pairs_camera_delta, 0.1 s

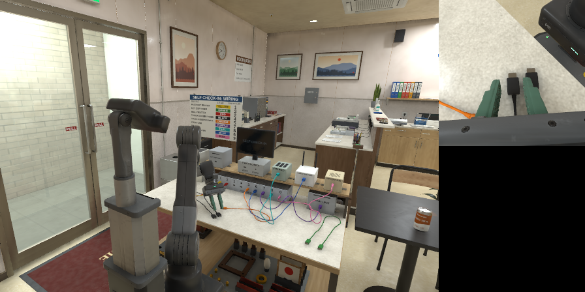R -6 320 1259, 26 89 -38, -90 8 -43, 31. Base. Camera 656, 2 -97 -24

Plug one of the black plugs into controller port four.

position x=+2 y=+20 z=+1 rotation rx=+0.1 ry=-0.1 rz=+0.0 grip=-3 | base forward=+0 left=+0 turn_left=+0.0
